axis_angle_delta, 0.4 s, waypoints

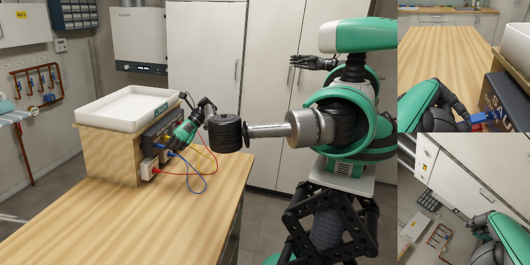R 308 -506 1283, 85 53 -2, 53 -85 -2, 96, tips 15 -12 123, 21 106 124, 4 106 125, -13 107 122, -28 104 102. L 577 247 1032, 60 19 -78, 29 -96 0, 0, tips 14 -40 123, 16 -55 126, 6 -44 69, -10 -40 61, -21 -40 56. Base. Camera -23 993 1540, 47 -77 -43, -85 -53 1

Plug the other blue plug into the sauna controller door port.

right position: -0.2 0.0 0.0; rotation: 0.02 -1.00 -0.01 0.1
left position: 1.5 0.0 -0.1; rotation: -0.19 -0.88 -0.43 0.5; thumb: 0.4 -1.7 -0.7; index: 0.4 2.1 -0.9; middle: 0.0 0.0 -0.5; ring: 0.0 -0.1 -0.5; little: 0.0 0.0 -0.3
